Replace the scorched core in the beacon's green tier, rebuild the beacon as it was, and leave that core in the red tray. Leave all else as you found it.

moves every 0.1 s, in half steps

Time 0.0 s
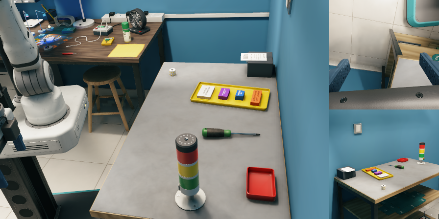C535 R398628384500600501496499600110e379527465

R500500500500500500460
R508498503500502500460
R523496505500506500460
R548494510500514500460
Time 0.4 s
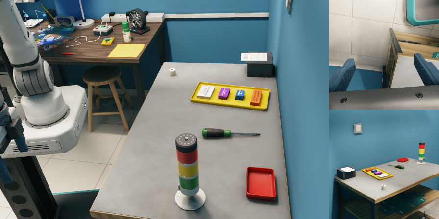C535 R401627385500600501499499600088e379527465

R573492516500522500460
R591488520500528500460
R602486523500530500460
R604486522500532500460
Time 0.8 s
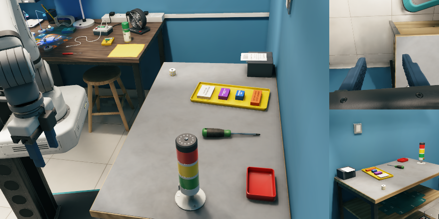C535 R421625390499600500520500598052e384527466

R604486522500534498462
R606486522500534498500
R604486524500534498500
R604486522500536498500
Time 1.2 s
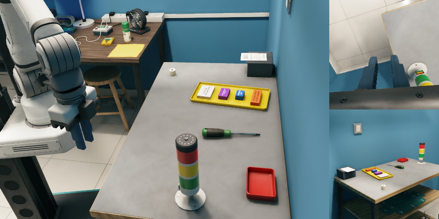C535 R443622395500600500544500590018e391528465

R602486523500536498500
R602486523502536500500
R600486523502536500500
R598488521500536498500
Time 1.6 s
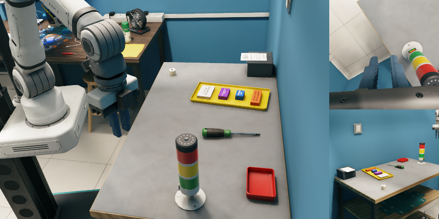C535 R465619400499600500566500575018e401532462

R594488522500536498500
R591488520500536498500
R591488518500536498500
R587488519500536498500
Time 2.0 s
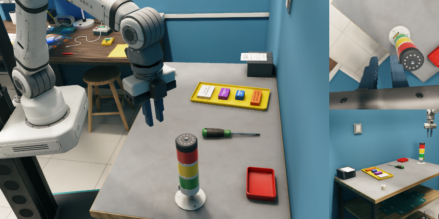C535 R485616405500600500584500555018e411536460

R581488519500534498500
R565492516500526498500
R542494511500518500500
R523496503500538500500
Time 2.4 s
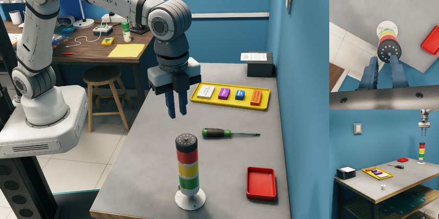C535 R497615408499600500593501537018e420541459

R508498501502572498500
R500500500502596498500
R498500500500604500500
R500500500500604500500
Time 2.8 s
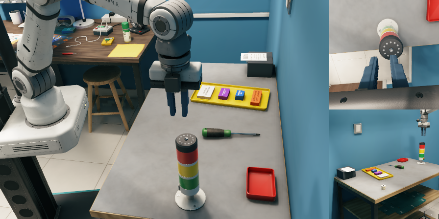C535 R498615408500600500595500468018e421542459

R500500500500604498500
R498500500500606498500
R498498500500606500500
R500500500500604500500
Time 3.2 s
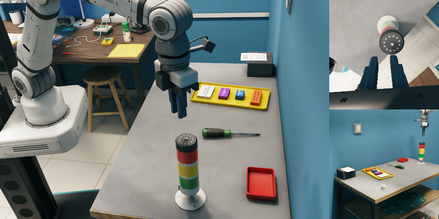C535 R497615408500600500545500411018e421541459

R502500500500604500500
R500500500500604500500
R500500500500604498500
R500500500500578498500
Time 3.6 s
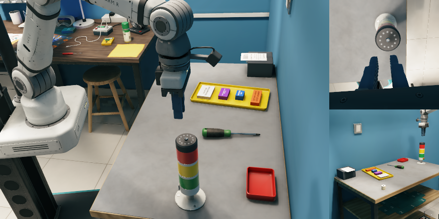C535 R498615408500600500472500404018e421542459

R498498500500536500500
hold
R500500500
R500500500500500500500
R502508500
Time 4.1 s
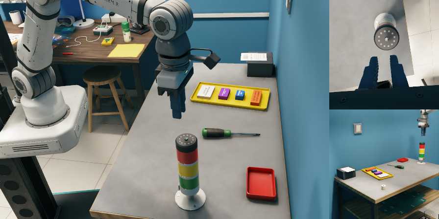C535 R498615408500600500464500407018e421542459

R505520495
R509536493
R511552488
R511556488
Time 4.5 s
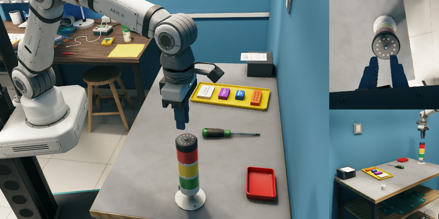C535 R499624406500600500464500407018e423544457

R511552488
R507540493
R502528498
R500516500
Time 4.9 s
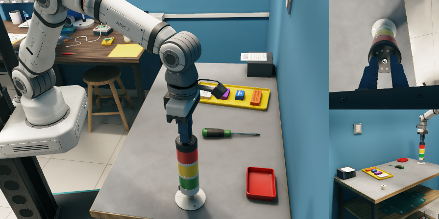C535 R501632405500600500464500407018e426547455

R500508500
R500506500
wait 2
R500502500500500500482
hold
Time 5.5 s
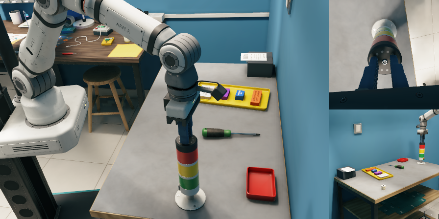C535 R501632405500600500464500407018e426547454

hold
hold
hold
hold
R500502502500490500500
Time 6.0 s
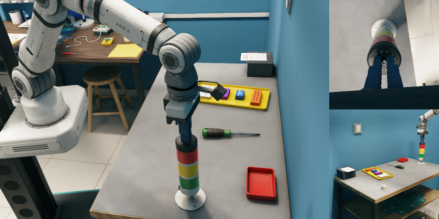C535 R501632405500600500464500407008e426547454

R500504502500450500500
R500504502500410500500
R500504502500390500500
R500504502500386502500
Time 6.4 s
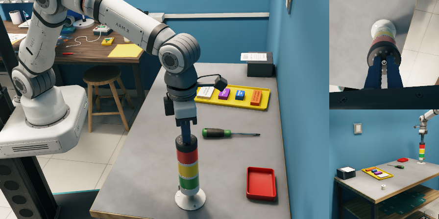C535 R501632405501600500518500402008e426547455

R500504502500386502500
R500504502500386500500
R500504502500386500500
R500504502500386502500
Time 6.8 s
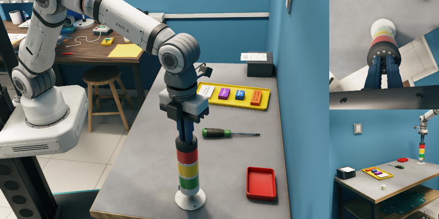C535 R501632405501600500585499447008e426547455

R500504502500386502500
R500504502500386502500
R500504502500386500500
R500504502500386500500
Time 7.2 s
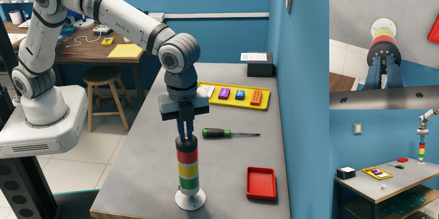C535 R501632405501600500596499527008e426547455

R502504502500386502500
R502504502500386502500
R502504502500386500500
R502504502500386500500
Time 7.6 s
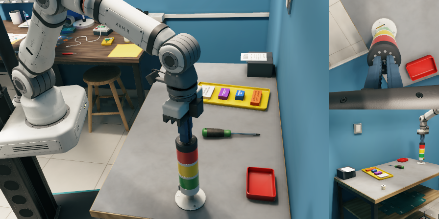C535 R501632405500600500544500590008e426547454

R502504502498386500500
R502504502498384500500
R502504502500384500500
R502504502500386502500
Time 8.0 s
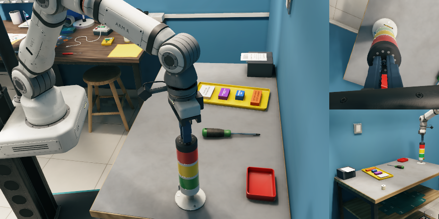C535 R501632405501600500463500593008e426547455

R502504502500386502500
R502504502500386500500
R502504502500386500500
R502504502500386500500
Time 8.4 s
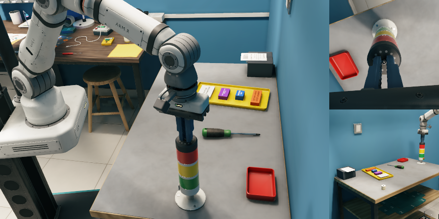C535 R501632405500600500406500535008e426547454

R500502502500386500500
R500502502500386500500
R500502502500386500500
R500502502500396502500
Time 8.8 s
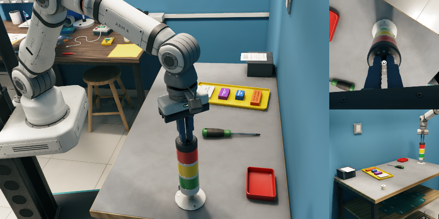C535 R501632405501600500411501454008e426547454

R500502502500438502500
R500502502500478500500
hold
hold
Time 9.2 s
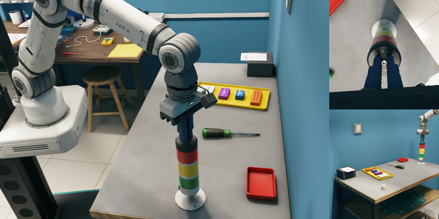C535 R501632405500600500427500431008e426547454

R500502502500500500510
R500502502500500500507
hold
hold
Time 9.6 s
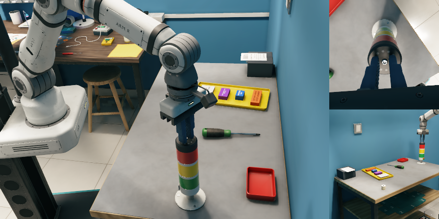C535 R501632405500600500427500431015e426547455

R500500500500510500500
R500500500500550500500
R500498500502590500500
R500498500502610500500
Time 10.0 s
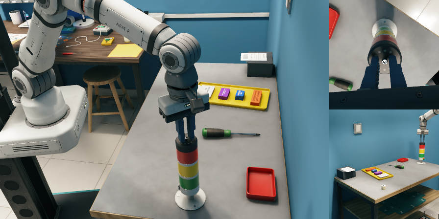C535 R501632405500600501405500470015e426547455

R500498500500612500500
R500498500500612500500
R500498500500612500500
R500498498500614500500
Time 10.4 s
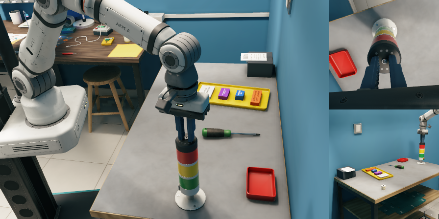C535 R501632405500600500414500550015e426547454

R500500500500614500500
R498500500500612498500
R498500500500612498500
R500498500502612500500
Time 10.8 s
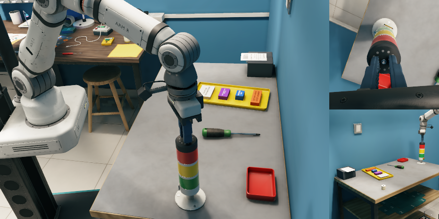C535 R501632405501600500480500598015e426547455

R500500500502612500500
R500500500500612500500
R498498500500614500500
R500498500502614500500
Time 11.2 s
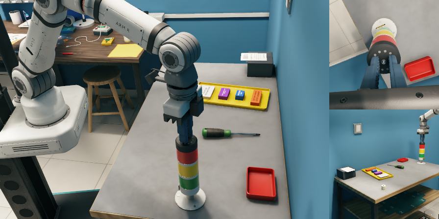C535 R501632405500600500559500581015e426547455

R500500500502612498500
R500500500500612500500
R498500500500612500500
R500500500500612500500
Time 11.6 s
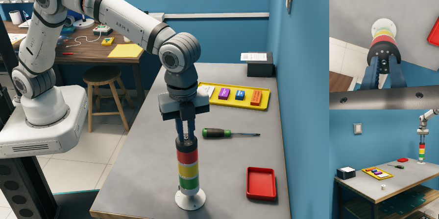C535 R501632405500600500599500511015e426547455

R500500500500614498500
R500500500500614498500
R500500500502612500500
R500500500502612500500
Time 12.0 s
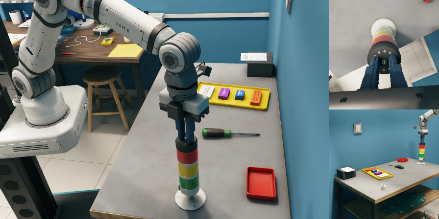C535 R501632405500600500575500433015e426547455

R500500500500612500500
R498498500500612500500
R500500500500612498500
R500500500500614498500
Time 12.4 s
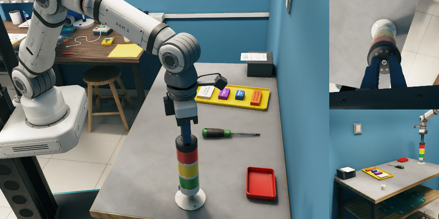C535 R501632405500600500501500400015e426547455

R500500500500602500500
R500498500500562500500
R500500500500522500500
hold
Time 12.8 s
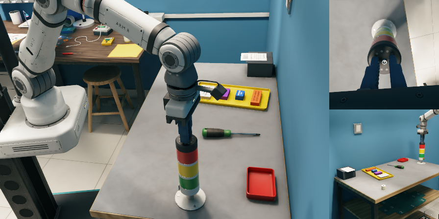C535 R501632405500600500463500407015e426547455

hold
R500500500500500500485
hold
hold
hold
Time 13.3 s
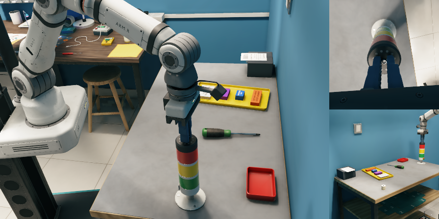C535 R501632405500600500463500407008e426547455

hold
hold
R500500500500488500500
R500500500500448500500
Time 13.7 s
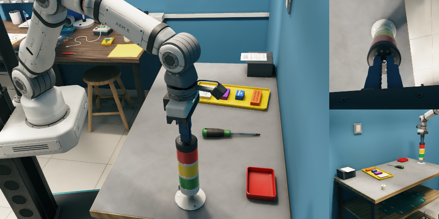C535 R501632405500600500471500404008e426547455

R500500500500408500500
R500500500500392500500
R500500500500388500500
R500500500500388500500
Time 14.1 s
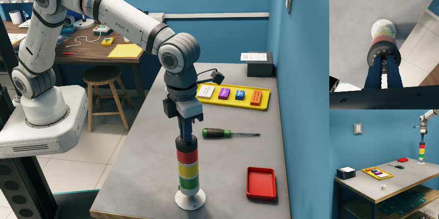C535 R501632405501600500548500412008e426547455

R500500500500388502500
R500500500498388500500
R500500500498386500500
R500500500500386500500
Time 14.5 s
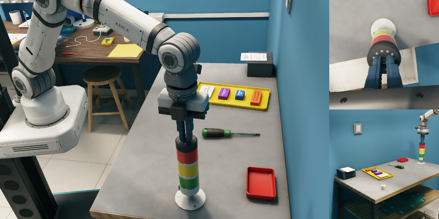C535 R501632405501600500597499477008e426547455

R500500500500388502500
R500500500500388500500
R500500500498388500500
R500500500498388500500
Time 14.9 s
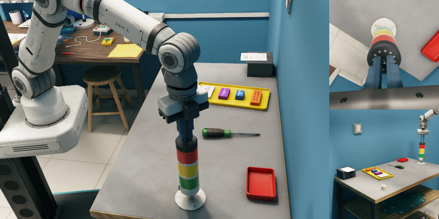C535 R501632405501600500583499556008e426547454

R500500500500386500500
R500500500500386502500
R500500500498388502500
R500500500498388500500
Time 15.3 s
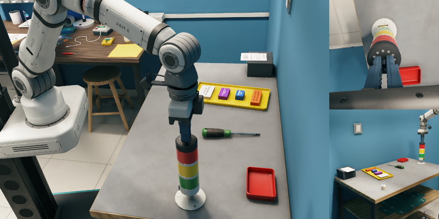C535 R501632405500600500524500597008e426547454

R500500500500388500500
R500500500500388500500
R500500500500386500500
R500500500498386500500
